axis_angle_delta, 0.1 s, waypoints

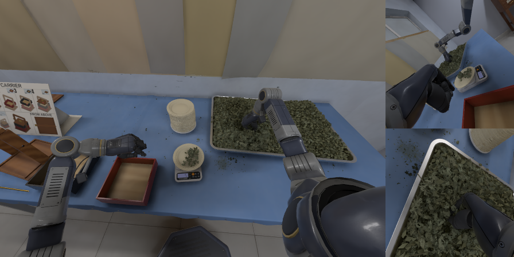R 522 -441 821, -24 -44 -86, 53 68 -50, 0, tips 12 49 122, 22 46 124, 2 48 125, -12 47 122, -27 49 109. L 452 118 899, 15 -49 -86, 1 87 -49, 0, tips 21 -44 80, 17 -47 124, 6 -43 75, -10 -40 66, -22 -38 60. Base. Head -12 47. Camera 112 -17 1382, 67 -14 -73, -21 -98 0

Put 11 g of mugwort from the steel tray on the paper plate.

right position: 0.0 0.0 2.3; rotation: 0.96 -0.21 -0.21 0.3; thumb: 0.6 2.4 -1.4; index: -0.3 -1.5 -0.8; middle: 0.3 -0.9 -0.5; ring: 0.0 0.0 0.0; little: 0.0 0.0 0.0
left position: 0.0 0.1 0.0; rotation: 0.31 -0.95 -0.01 0.9; thumb: 0.0 0.0 0.0; index: 0.0 -0.1 0.1; middle: 0.0 0.0 0.0; ring: 0.0 0.0 0.0; little: 0.0 0.0 0.0
base: 0.0 0.0 0.0
head: 0.7 -0.1
